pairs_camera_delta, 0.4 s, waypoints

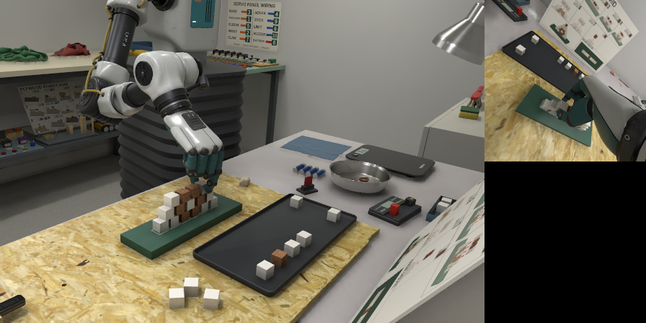R -75 41 771, -6 94 35, 79 26 -55, 9, tips 15 30 125, 16 62 126, 7 45 63, -10 43 56, -22 42 52. Base. Camera 399, 6 -94 -35

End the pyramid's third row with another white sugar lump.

position x=+1 y=-9 z=-3 rotation rx=+0.1 ry=+0.0 rz=+0.0 grip=+7 thumb thumb_x=+0 thumb_y=-4 thumb_z=+0 index index_x=-1 index_y=+5 index_z=-1 middle middle_x=+0 middle_y=+0 middle_z=+2 ring ring_x=+0 ring_y=+0 ring_z=+3 little little_x=+1 little_y=+0 little_z=+1 | base forward=+0 left=+0 turn_left=+0.0
